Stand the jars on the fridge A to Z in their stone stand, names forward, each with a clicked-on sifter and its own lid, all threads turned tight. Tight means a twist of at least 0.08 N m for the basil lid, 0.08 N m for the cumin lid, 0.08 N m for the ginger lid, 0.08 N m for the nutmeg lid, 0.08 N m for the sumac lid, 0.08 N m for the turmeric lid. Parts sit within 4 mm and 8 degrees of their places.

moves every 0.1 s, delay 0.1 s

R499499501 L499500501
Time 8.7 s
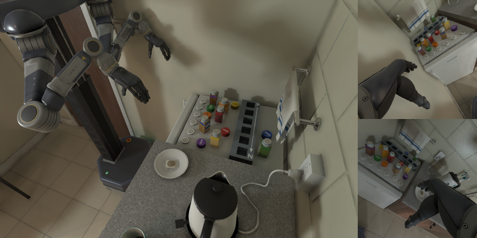C545 R443618412500600500594500467096t515488623i521606624m504606625r487607622l472604602e374598364 L458627514500600500406500533096t515512623i521394624m504394625r487393622l472396602e399613472

B501500497
B504501490
B508502479
B513502468
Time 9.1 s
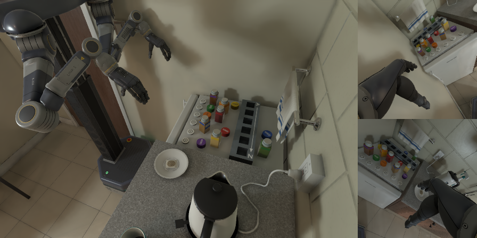C545 R442618410500600500594500465096t515488623i521606624m504606625r487607622l472604602e373598364 L459627512500600500406500535096t515512623i521394624m504394625r487393622l472396602e399613471

B517503459
B520503450
B523503442
B526504435
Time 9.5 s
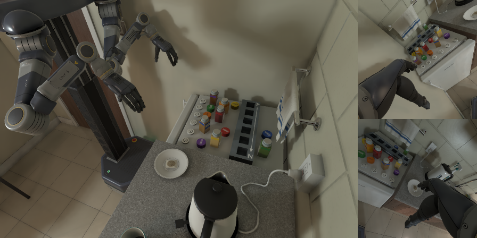C545 R440618398500600500588500453096t515488623i521606624m504606625r487607622l472604602e365598361 L470627496500600500412500547096t515512623i521394624m504394625r487393622l472396602e404613465

B528504430
B530504425
B531504422
B532504420
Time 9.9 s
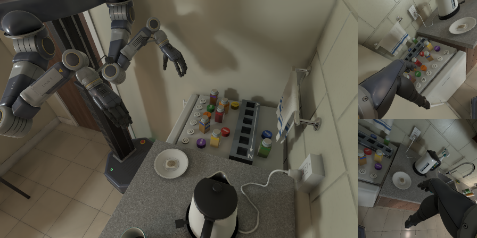C545 R431618379500600500576500435096t515488623i521606624m504606625r487607622l472604602e351598359 L482627468500600500424500565096t515512623i521394624m504394625r487393622l472396602e411613452

B532504421
B531504422
B530504425
L499499502 B528504428
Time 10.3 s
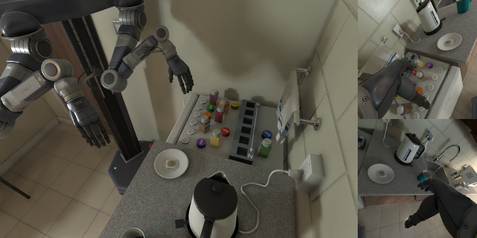C545 R417618360500600500558500419096t515488623i521606624m504606625r487607622l472604602e334598360 L488627435500600500442500581096t515512623i521394624m504394625r487393622l472396602e415613436

B526504434
B524504441
B521503449
B517503457
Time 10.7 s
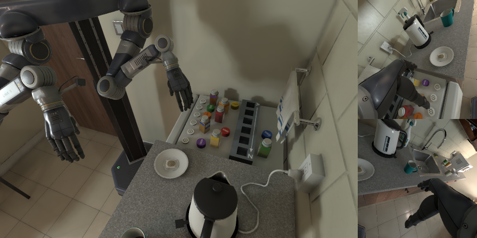C545 R403618348500600500542500409096t515488623i521606624m504606625r487607622l472604602e321598364 L487627408500600500458500591096t515512623i521394624m504394625r487393622l472396602e415613422

B513502466
B509502476
B505501487
hold
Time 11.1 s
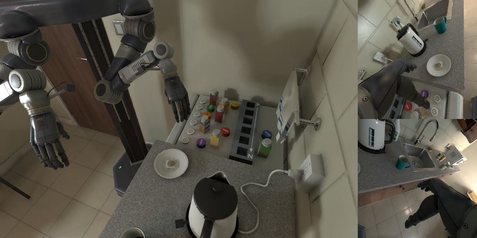C545 R395618343500600500533500406096t515488623i521606624m504606625r487607622l472604602e314598368 L484627395500600501467500594096t515512623i521394624m504394625r487393622l472396602e414613415

hold
hold
R501500501
hold
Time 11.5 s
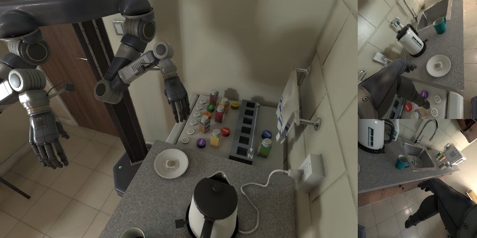C545 R395618344500600500533500406096t515488623i521606624m504606625r487607622l472604602e314598368 L484627395500600500467500594096t515512623i521394624m504394625r487393622l472396602e414613415

hold
hold
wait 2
L501499501
L504498500499499499500
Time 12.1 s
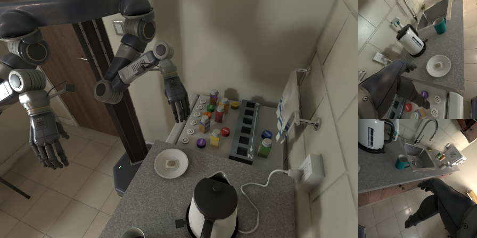C545 R395618344500600500533500406096t515488623i521606624m504606625r487607622l472604602e314598368 L484627395500600500467500594096t515512623i521394624m504394625r487393622l472396602e414613415

L508497499499498499500
L512495498498497499500e510505495
L515493498497495498500e513507497
L519491498497494497500e515507496
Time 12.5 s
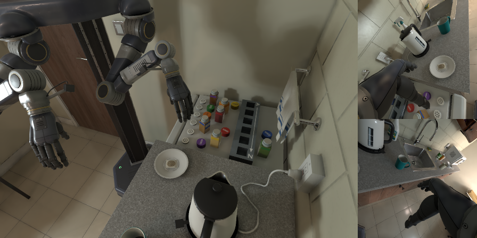C545 R395618343500600500533500406096t515488623i521606624m504606625r487607622l472604602e314598368 L488625393502600498464502593096t515512623i521394624m504394625r487393622l472396602e417614413

L523490498496494496500e519507494
L526488498496493496500e523508494
L528487498496492495500e525509495
L530486500496492495500e527510497
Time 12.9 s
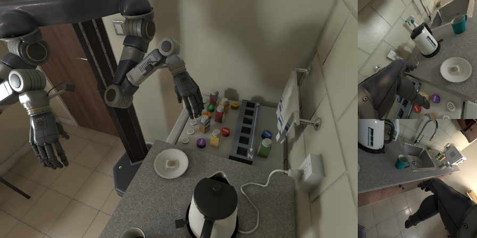C545 R395618344500600500533500406096t515488623i521606624m504606625r487607622l472604602e314598368 L499620392508599493455509589096t515512623i521394624m504394625r487393622l472396602e425617411

L532486502496491495500e530511499
L533486504497491494500e532511501
L533487505497491494500e533512504
L532487507497491495500e533512508
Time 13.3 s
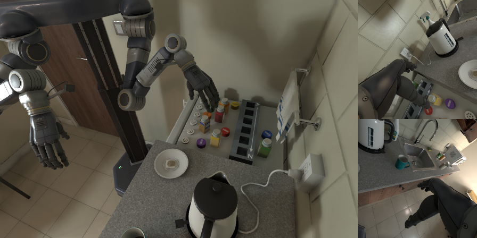C545 R395618344500600500533500406096t515488623i521606624m504606625r487607622l472604602e314598368 L513615392517598490445518581096t515512623i521394624m504394625r487393622l472396602e439621410

L531489509498491496500e533511511
L530492510499491496500e532511514
L529495512499491497500e530512518
L527498514500491498500e528511521
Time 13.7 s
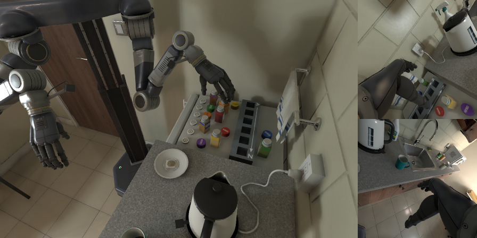C545 R395618344500600500533500406096t515488623i521606624m504606625r487607622l472604602e314598368 L527610395524597491435523573096t515512623i521394624m504394625r487393622l472396602e453626414

L525501515500491499500e525510523
L522504515500491500500e522510524
L520508516501492501500e519509526
L517511517501492502500e515508527
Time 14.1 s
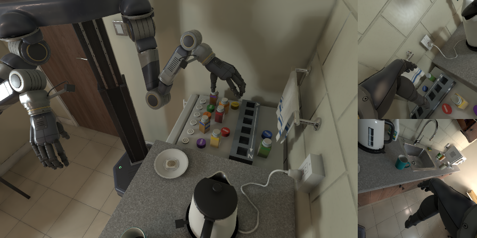C545 R395618344500600500533500406096t515488623i521606624m504606625r487607622l472604602e314598368 L537612401525597495426523563096t515512623i521394624m504394625r487393622l472396602e465631423

L515514518501492503500e511508527
L512517518501492504500e508507526
L510518517500492505500e505506524
L508519516500492506500e503505522
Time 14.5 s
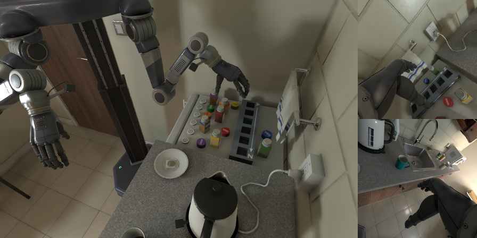C545 R395618344500600500533500406096t515488623i521606624m504606625r487607622l472604602e314598368 L544618409520598500418517554096t515512623i521394624m504394625r487393622l472396602e470634434

L505520516500493506500e501504521
L503520515500494506500e498504519
L501519514500494506500e497503517
L500518512500494505500e496503514
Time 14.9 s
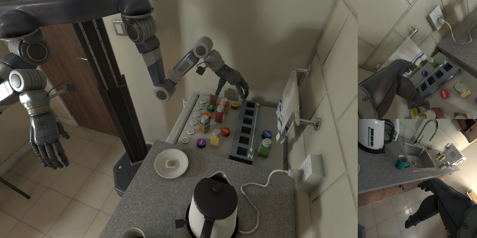C545 R395618344500600500533500406096t515488623i521606624m504606625r487607622l472604602e314598368 L546627415511599501411509546096t515512623i521394624m504394625r487393622l472396602e471636444

L499516511499494505500e496503512
L499514509499495505500e496502510
L499512508499496504500e497501508
L498509506499497503500e497501506
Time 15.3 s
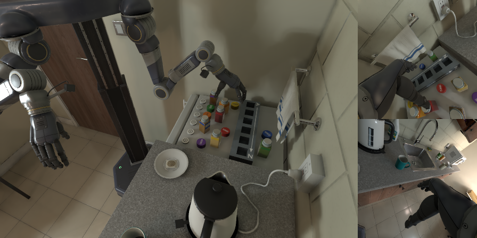C545 R395618344500600500533500406096t515488623i521606624m504606625r487607622l472604602e314598368 L545634419503600501408502538096t515512623i521394624m504394625r487393622l472396602e469637449

L498506504e498501504
L499503503500499501500
hold
hold
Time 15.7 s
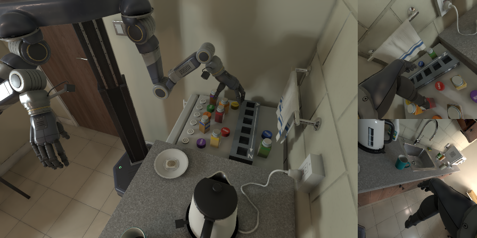C545 R395618344500600500533500406096t515488623i521606624m504606625r487607622l472604602e314598368 L545637420500600500407500536096t515512623i521394624m504394625r487393622l472396602e468638451

L499500501
hold
hold
Lr500504501
Li501500500m501500500r500524499l501512505
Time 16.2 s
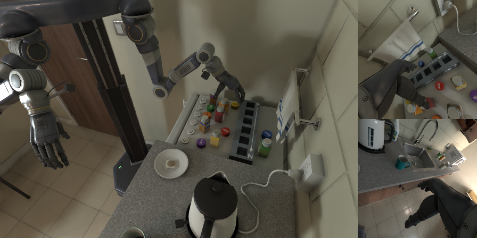C545 R395618344500600500533500406096t515488623i521606624m504606625r487607622l472604602e314598368 L545637420500600501407500535096t515512623i521394624m504394625r487393622l472396602e468638451

Li502500500m502500500r501558481l505543504
Li502500500r502558455l507562480
Lr503536451l505548456
Ll503520459
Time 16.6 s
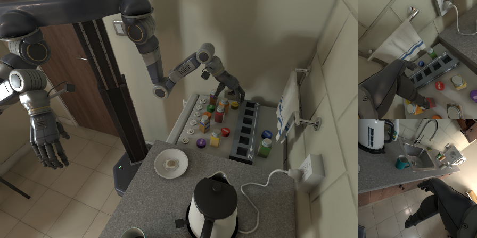C545 R395618344500600500533500406096t515488623i521606624m504606625r487607622l472604602e314598368 L545637420500600501407500535096t515512623i523395624m506394625r489457589l478453595e468638451

hold
Lr500500497l500499492
L497502501500501500500t500495501i500509501m500506500r500499496
L490510502499506500500t500488501i500515501m500512500
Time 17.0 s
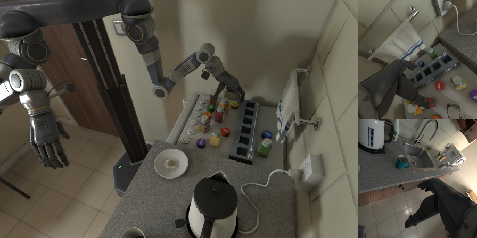C545 R395618344500600500533500406096t515488623i521606624m504606625r487607622l472604602e314598368 L544637420500600501407500536096t515512623i523395624m506394625r490461569l479461561e468638451

L479520504499511500500t500488501i501513500m500512500
L468531506500517500500t500487500i501511500m500512500
L460539506500521500500t500488500i500505500m500512500
L460539506499522500500t500494500i500506500m500510500
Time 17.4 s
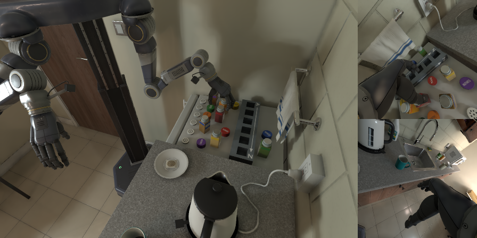C545 R395618344500600500533500406096t515488623i521606624m504606625r487607622l472604602e314598368 L534648422500600500416500554070t515496624i524413625m506410625r490460567l478461560e455639455

L466534505500519500500t500495500i500505500m500505500
L476525504500513500500t500493500m500502500r500500499l501500499
L485516503500508500500t499500500i500501500
L492508502500505500500t500494500i500504500m500504500
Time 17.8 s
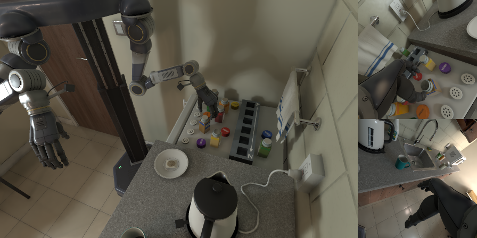C545 R395618344500600500533500406096t515488623i521606624m504606625r487607622l472604602e314598368 L521661423500600500431500572055t515488624i524418625m506417625r490460566l479461560e436637459

L496504501t500501500i499500500m500501500
L499501501i500499500
Lt500502500
hold
hold
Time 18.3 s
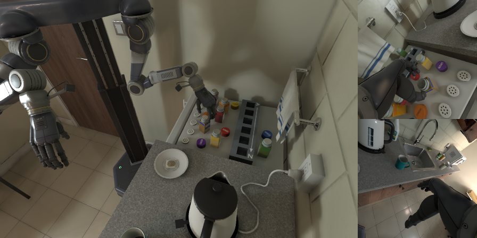C545 R395618344500600500533500406096t515488623i521606624m504606625r487607622l472604602e314598368 L520662424500600500433500574055t515488624i524418625m506418625r490460566l479461559e434636460

hold
hold
L500500502
hold
L500499502
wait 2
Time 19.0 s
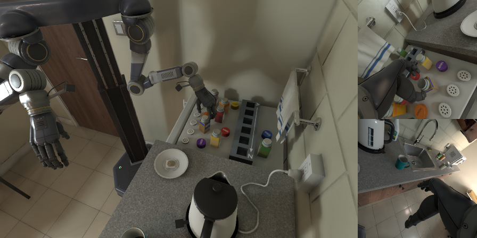C545 R395618344500600500533500406096t515488623i521606624m504606625r487607622l472604602e314598368 L520662424500600500433500574055t515488624i524418625m506418625r490460566l479461559e434636460

L500508502500501500500
L500516502
L500521502
L500523502t500496500i500504500m500504500
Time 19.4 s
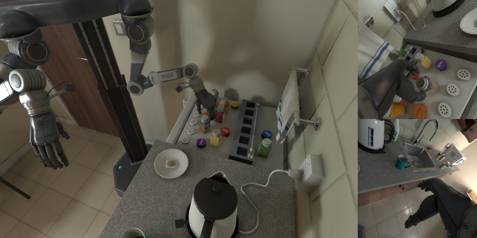C545 R395618344500600500533500406096t515488623i521606624m504606625r487607622l472604602e314598368 L520666424500600500434500575055t515488624i524418625m506418625r490460566l479461559e433636460

L500519502t500495500i500505500m500505500
L499512501t500495500i500505500m500505500
L499506501t500496500i500505500m501505500
L500503501t500496500i500505500m501500500
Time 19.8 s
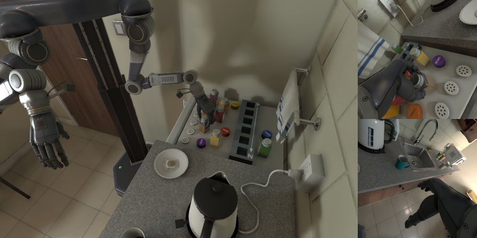C545 R395618344500600500533500406096t515488623i521606624m504606625r487607622l472604602e314598368 L520674424500600500434500575046t515484624i524423625m506423625r490460566l479461559e431635461

Lt500496500i500505500m500499500
Lt500499500i500501500m500501500
Lt501492499i499504500m500506499r500500499l500499499
Lt502483497i499508499m500510498r500500497l500500498
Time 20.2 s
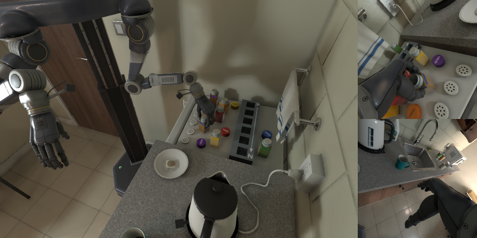C545 R395618344500600500533500406096t515488623i521606624m504606625r487607622l472604602e314598368 L520674424500600500434500575042t515482625i524426626m506423625r490460566l479461559e431635461

L500498501t502478495i499511498m499511497l500500497
L500487501m499509497r500500497l501500497
L500472501t502477495i499512497m500512497r500500497
L502456501500499500500m500512497r500500497l501499498
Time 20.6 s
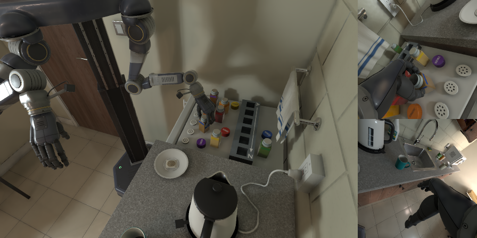C545 R395618344500600500533500406096t515488623i521606624m504606625r487607622l472604602e314598368 L520672424500600500434500575039t515480624i524427626m506426625r490460563l479461556e431635461

L505444502500495500500r500500497l500500498
L516442506500485500500
L527449511500475501500m499511497r500499497l500500498
L538466514500465501500
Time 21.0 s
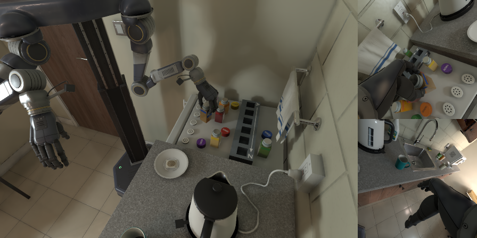C545 R395618344500600500533500406096t515488623i521606624m504606625r487607622l472604602e314598368 L523651425500600500426500568038t515481625i524427625m507427625r490460559l479461554e441638458

L545483515500459500500
L547494516500457500500r499499499l500499499
L546498517500457499500
L546499517500456499500e539494489
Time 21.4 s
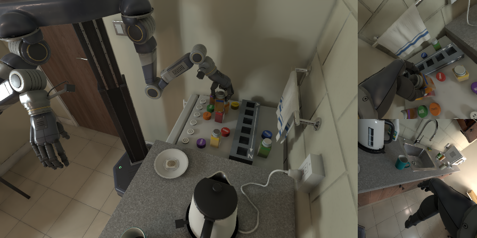C545 R395618344500600500533500406096t515488623i521606624m504606625r487607622l472604602e314598368 L541642431499600500401499517038t515481625i524427625m506427625r490459557l479460552e459639453

L546500516500456499500r500499499l500499499
L547500517500456500500
L546501516500457500500
L546505516501458500500
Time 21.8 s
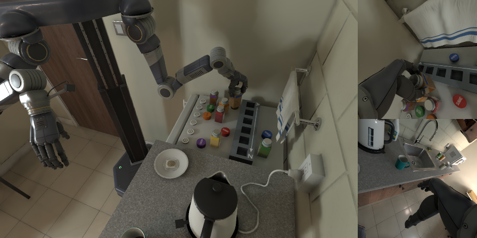C545 R395618344500600500533500406096t515488623i521606624m504606625r487607622l472604602e314598368 L562642438499600499412499453038t515481625i524427625m506427626r490458556l478459551e478635447

L543512515501459500500
L535525513500466499500
L525537510500475499500
L513536506500486500500
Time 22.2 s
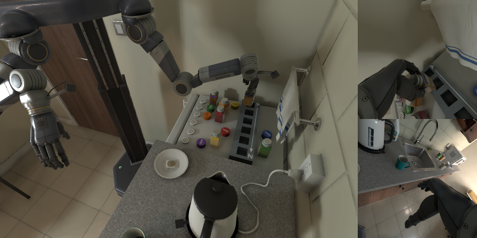C545 R395618344500600500533500406096t515488623i521606624m504606625r487607622l472604602e314598368 L580647444500600500453500412038t515481625i524427625m506427626r490458556l478459551e496624439

L504526503500495500500
L499515501t501477494r500499500
L498507501
hold
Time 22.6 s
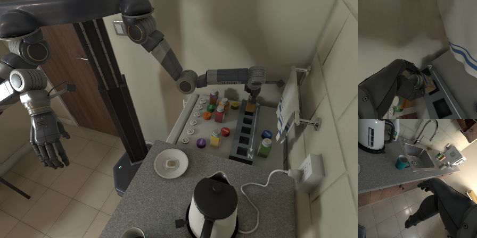C545 R395618344500600500533500406096t515488623i521606624m504606625r487607622l472604602e314598368 L584659445499600500465500406038t515481625i524427625m506427625r490458556l478459551e499621438

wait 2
L499499500
hold
L498499499500499499500
L497499499500498499500
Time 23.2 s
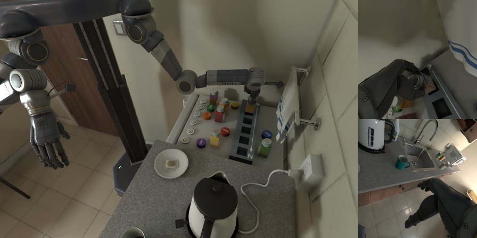C545 R395618344500600500533500406096t515488623i521606624m504606625r487607622l472604602e314598368 L584660445500600500465500406038t515481624i524427625m506427626r490457556l478459551e499622438

L497502499
L498505500
L499507501
L499507501
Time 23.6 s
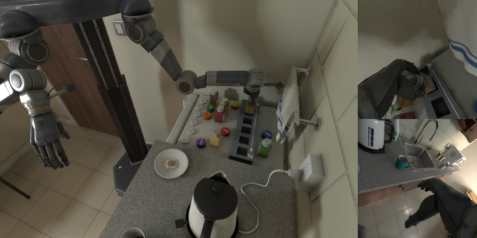C545 R395618344500600500533500406096t515488623i521606624m504606625r487607622l472604602e314598368 L584662445500600500466500406038t515481624i524427625m506427626r490457556l478459551e498622438

L499508501
L499510501
L499512501
L499513501
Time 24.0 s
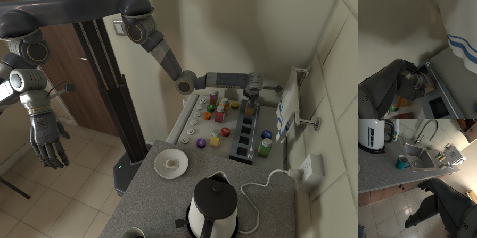C545 R395618344500600500533500406096t515488623i521606624m504606625r487607622l472604602e314598368 L584666445500600500466500406038t515481624i524427625m506427626r490457556l478459551e498622438

L499510500
L499507500
hold
hold
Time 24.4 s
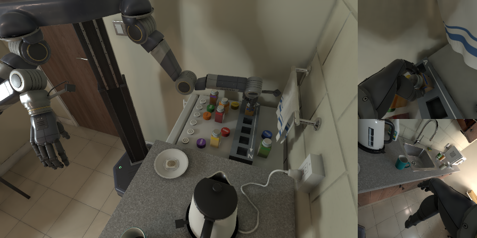C545 R395618344500600500533500406096t515488623i521606624m504606625r487607622l472604602e314598368 L584671445501600500466500406038t515481624i524427625m506427626r490457556l478459551e498622438

L498500501t500482496i499509498m500509497
Lt500493499i500504499m500503499
L498499501t500501500i500499500m500499500
L498497501t500502500i500498500m500498500
L499488501t500503500i500497500m500497500
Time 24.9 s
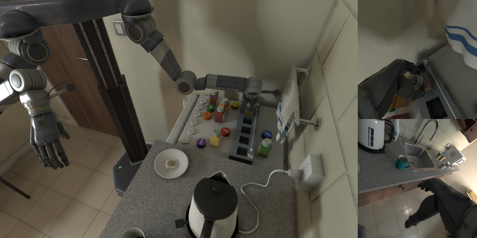C545 R395618344500600500533500406096t515488623i521606624m504606625r487607622l472604602e314598368 L584671445500600500466500406041t515482624i524426625m506426625r490457556l478459551e498622438

L499478501500502500500t500501500i500499500m500499500
L500473500500515500500t500504500i500496500m500496500r500500501l500500501
L499476500500530500500t500505500i500494500m500494500r500501502l500501503e483515515
L499485501500539500500t500504500r500502506l501503504
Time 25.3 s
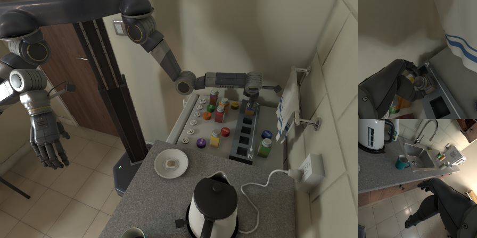C545 R395618344500600500533500406096t515488623i521606624m504606625r487607622l472604602e314598368 L584664445500600500458500409046t515485624i524424625m506423626r490457556l478459551e496624439

L499493501500542500500r500501504l501502505
L500497501500542500500l500501503
L500499500500542500500r500500502l500500502
L500500500500542499500l500500502
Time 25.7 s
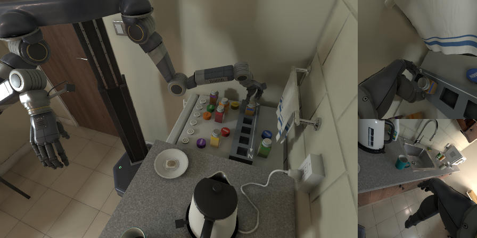C545 R395618344500600500533500406096t515488623i521606624m504606625r487607622l472604602e314598368 L584659445500600500414500449055t515488624i524418625m506418626r490459561l478461556e487630447

L499499501500542499500r500500502
L499499501500538500500r500500502l501500502
L500499501500533500500r500500502
L500500501500525500500
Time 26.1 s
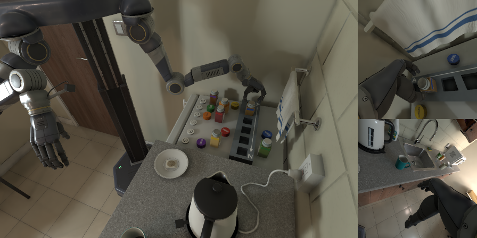C545 R395618344500600500533500406096t515488623i521606624m504606625r487607622l472604602e314598368 L584659444500600500400500508055t515489624i524418625m506418626r490459564l478461558e485632453

L499500501500516500500r500501501l500500501
L499500500500509500500r500501501
hold
hold
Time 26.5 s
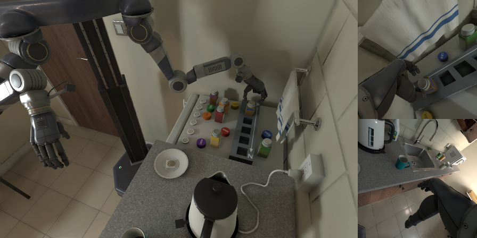C545 R395618344500600500533500406096t515488623i521606624m504606625r487607622l472604602e314598368 L585660444500600500406500534055t515489624i524418625m506418626r490460566l479461560e487631455

hold
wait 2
L498499500
hold
hold
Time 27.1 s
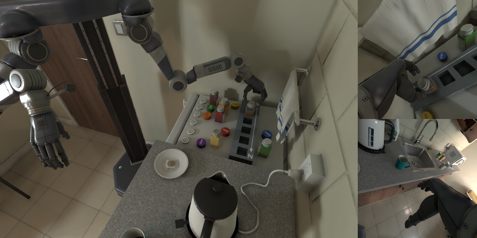C545 R395618344500600500533500406096t515488623i521606624m504606625r487607622l472604602e314598368 L584660444500600500406500535055t515489624i524418625m506418626r490460566l479461560e487631455

hold
L499507501500501500500
L499515502
L499521502
L500522501t500496500i500504500m500505500
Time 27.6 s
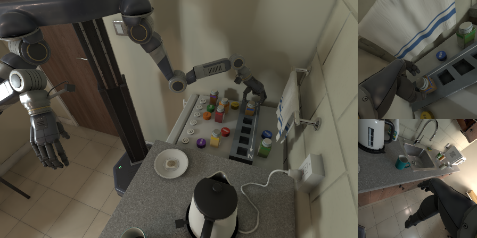C545 R395618344500600500533500406096t515488623i521606624m504606625r487607622l472604602e314598368 L584663444500600500407500536055t515489624i524418625m506418626r490460566l479461560e486631455

L499518501t500495500i500505500
L499512501t500495500i500505500m500505500
L499506501t500496500i500505500m500505500
Lt500496500i500505500m500505500
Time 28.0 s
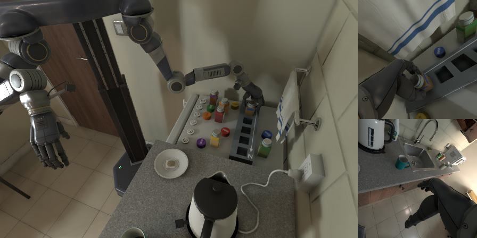C545 R395618344500600500533500406096t515488623i521606624m504606625r487607622l472604602e314598368 L584671445500600500407500536046t515484625i524423625m506423626r490460566l479461560e485632455

Lt500496500i500505500m500505500
Lt500499500i499501500m500501500
Lt501491498i499504499m500504498r500500499l500500499
Lt501483496i499507498m500508497r500500497l501500497
L499497500t501478495i499510498m500510497
